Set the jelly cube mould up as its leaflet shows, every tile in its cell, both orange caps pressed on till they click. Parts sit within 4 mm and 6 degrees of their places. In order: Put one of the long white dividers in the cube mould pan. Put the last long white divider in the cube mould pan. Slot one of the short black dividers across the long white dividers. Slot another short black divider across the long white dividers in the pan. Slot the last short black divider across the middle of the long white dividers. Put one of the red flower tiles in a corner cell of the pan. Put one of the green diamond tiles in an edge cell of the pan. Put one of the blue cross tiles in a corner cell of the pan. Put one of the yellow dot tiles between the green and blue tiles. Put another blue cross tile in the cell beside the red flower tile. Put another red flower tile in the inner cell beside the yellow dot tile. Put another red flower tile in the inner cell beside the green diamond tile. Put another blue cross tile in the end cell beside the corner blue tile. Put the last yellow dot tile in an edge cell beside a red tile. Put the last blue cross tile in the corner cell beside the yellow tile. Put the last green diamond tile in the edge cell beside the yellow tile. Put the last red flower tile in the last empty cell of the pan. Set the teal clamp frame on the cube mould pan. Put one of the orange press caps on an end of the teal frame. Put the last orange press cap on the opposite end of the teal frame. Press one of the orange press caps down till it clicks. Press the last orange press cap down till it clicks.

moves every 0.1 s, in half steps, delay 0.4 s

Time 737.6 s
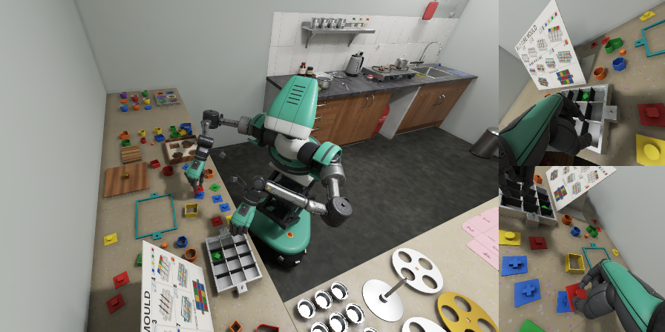C539 R448693442501600500457500410007t516531624i515563625m506545563r490543556l478542551e450660548 L499694389499600499554502584015t515474624i515432626m506456574r490460566l479461560e595668393

R542500396e533494397 L535500544502510498500
R542500396e541496400 L519500524
R542498396e551496401 L507498509
R539502398e561498404 L502500502
R539508400e570502409
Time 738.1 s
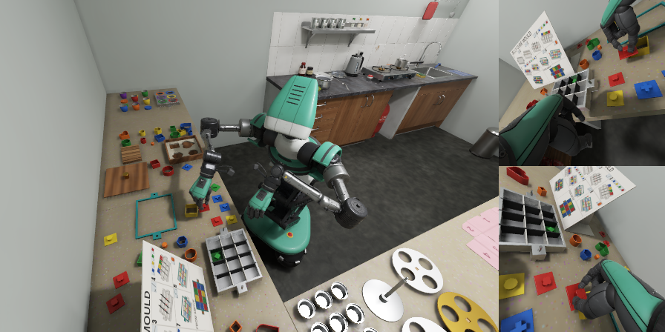C539 R460693414501600501457501410007t516531624i515563625m506545563r490543556l478542551e453657519 L516694409499600499566501575015t515474625i515432626m506456574r490460566l479461560e608668393

R533514417e567506425
R522516442
R509512469
R501504488
hold
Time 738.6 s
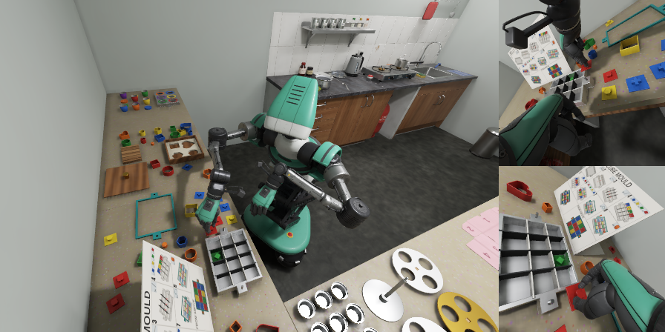C539 R471694385501600501457501410007t515532624i515563625m506545563r490543556l478542551e469656491 L518695412500600500567500574015t515474625i515432626m506456574r490460566l479461560e609667393

hold
hold
R502502500498500502500
R504504496498502504500
R504506496
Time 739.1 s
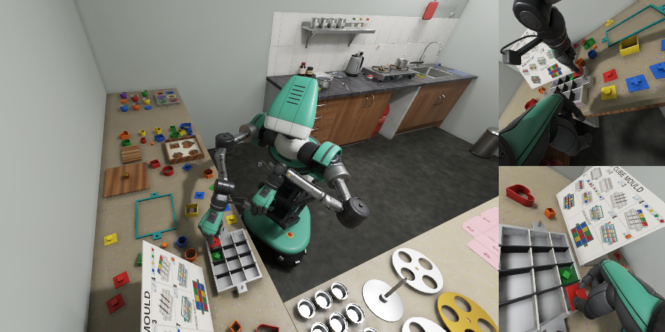C539 R475697377500600500457500410007t515532624i515563625m506545563r490543556l478542551e476658484 L518695412500600500567500574015t515474625i515432626m506456574r490460566l479461560e609667393

R502506496500502502500
R500506500
R500508502
R500510502
R500510500
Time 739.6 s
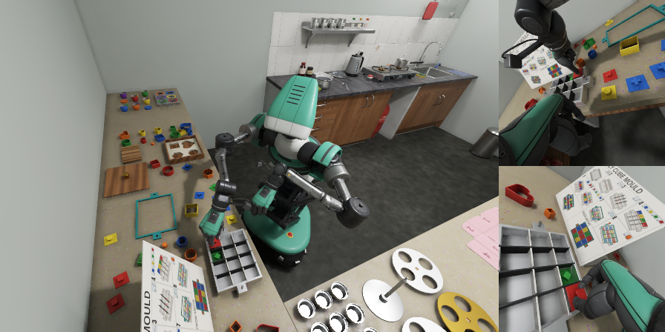C539 R475698376499600499456498410007t515532624i515563625m506545563r490543556l478542551e477658484 L518695412500600500567500574015t515474625i515432626m506456574r490460566l479461560e609667393

R500510500
R502510500
R502510500
R500508500
R500504502
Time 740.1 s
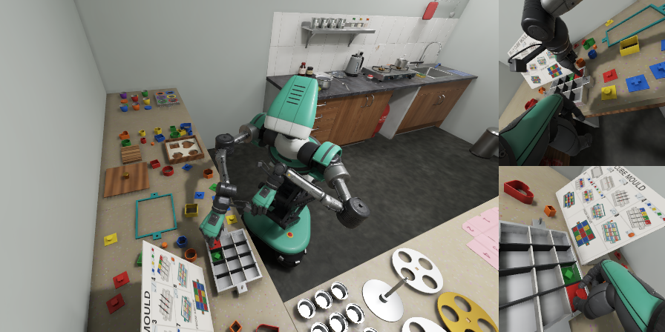C539 R475700376498600499456498410007t515532624i515563625m506545563r490543556l478542551e476659484 L518695412500600500567500574015t515474625i515432626m506456574r490460566l479461560e609667393

hold
hold
hold
Rt501507498i501493498
Rt500502500i500498500
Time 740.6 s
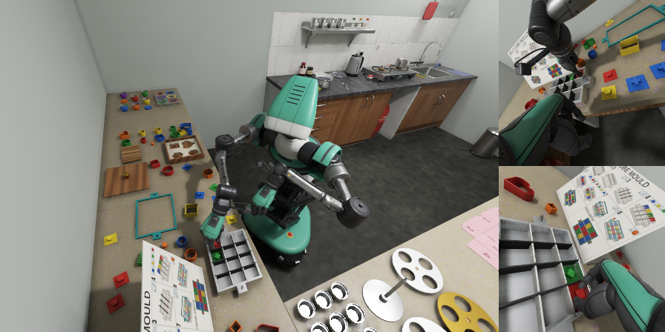C539 R475703376498600499456498410007t515532624i515563625m506545563r490543556l478542551e476660484 L518695412500600500567500574015t515474625i515432626m506456574r490460566l479461560e609667393

Rt500499500i500501500
Rt500498500i500501500
Rt500498500i500502500
Rt500498500i500502500
Rt500497500i500503500
Ri500502500
hold
R502500500t500497500
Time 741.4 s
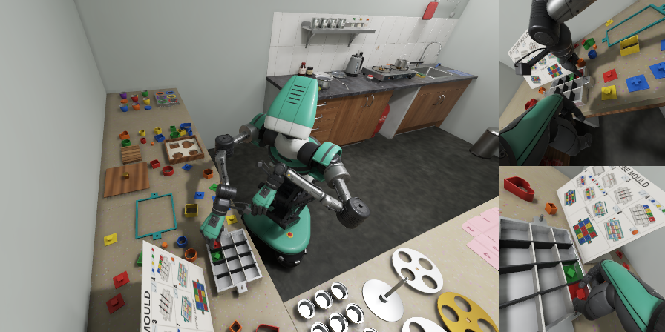C539 R475703376498600499456498410011t515529624i515565625m506545563r490543556l478542551e476660484 L518695412500600500567500574015t515474625i515432626m506456574r490460566l479461560e609667393

R502498500t501494500i500503500m500499502r500499501l500499501
R502494500t501492500i500505500m500499506r500500503l501497503
R502484500t501491501i500506500m500498507r500499504l500499504
R502472500i500505500m500499507r500497504l500499503
R502464502t502493501i500504500m500500505r500498506l500499506
R494466513500502500500t501498500i499500500m500501504
